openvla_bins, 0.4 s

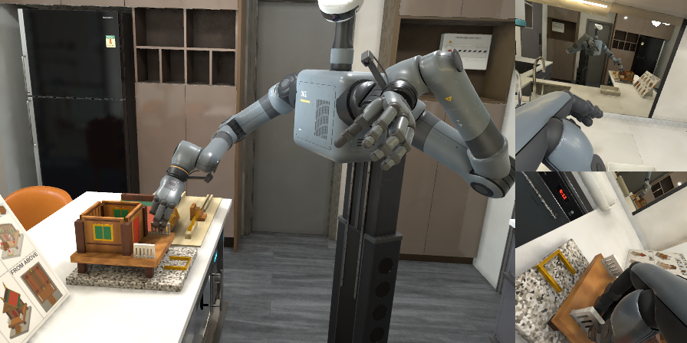R -278 152 1180, -39 89 23, -5 23 -97, 6, tips 16 34 124, 24 56 126, 6 56 124, -14 43 56. L 163 -45 675, -73 68 -8, -23 -14 96, 96, tips 17 13 122, 29 -106 123, 6 -107 125, -18 -107 121. Base. Camera 1493, 3 -96 -27

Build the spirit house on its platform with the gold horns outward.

128 128 128 128 128 128 84 129 118 128 129 141 128 128 141 128 128 127 132 128 128 128 128 128 128 255 128 128 128 128 128 128 128 128 128 128 128 128 128 128 128
